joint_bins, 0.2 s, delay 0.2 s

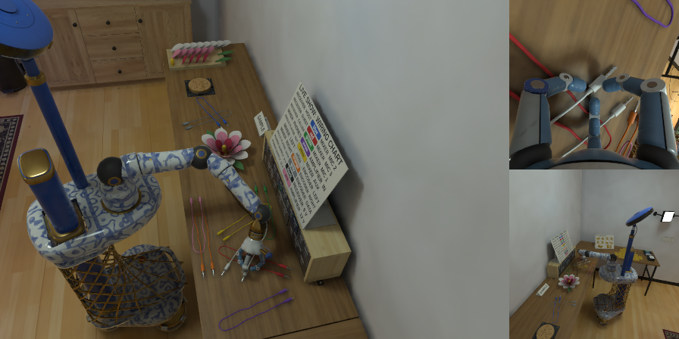R joints 11 87 -65 67 40 59 143, 389 -468 10, -43 -35 -83, -87 42 28, 27, tips 0 -21 132, 19 11 132, -19 12 132. Torso joints 582. Base. Camera -31 -1082 1430, 38 56 -74, 86 -52 5

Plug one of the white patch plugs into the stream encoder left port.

128 129 128 128 128 128 128 35 128 132 128 125 126 128 131 126 128 128 128 128 128
